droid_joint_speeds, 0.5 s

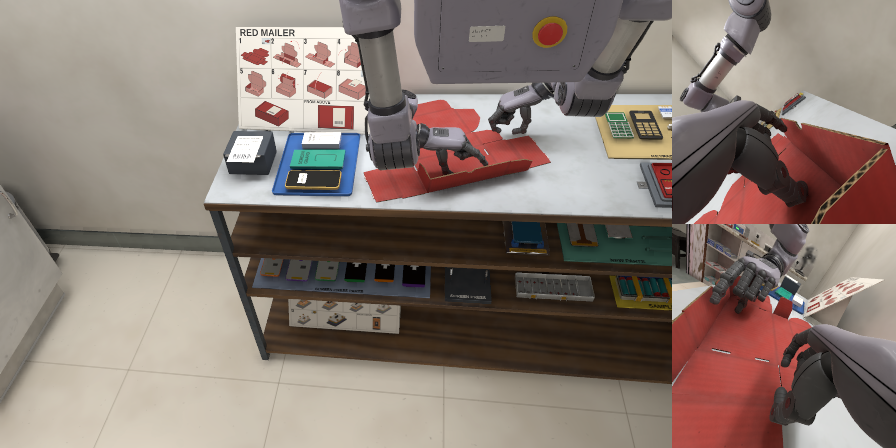R joints 16 -3 66 44 -88 -89, 422 -105 41, -13 16 -98, 4 99 16, 17, tips 15 24 109, 23 67 110, 5 43 72, -11 40 64, -27 38 58. L joints -10 -7 86 61 -84 -103, 278 8 39, 1 -51 -86, 1 86 -51, 52, tips 18 -4 124, 25 -97 126, 5 -43 75, -11 -40 66, -27 -38 60. Torso joints 673. Base. Camera -864 128 987, 69 15 -71, 12 -99 -9

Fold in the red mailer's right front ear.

[0.25, 0.05, -0.49, 0.19, 0.29, -0.38, 0.70, 0.002, -0.001, -0.002, 0.000, 0.004, -0.001, 0.000, 0.000, 0.000, 0.000, 0.000, 0.000, 0.000, 0.000, 0.000, 0.00, 0.00, 0.00, 0.00, 0.00, 0.00, 0.26, -0.005, 0.000, 0.001, 0.000, 0.000, 0.000, 0.000, 0.000, 0.000, 0.000, 0.000, 0.000, 0.000, 0.000, 0.000, 0.000, 0.000, 0.000, 0.000]
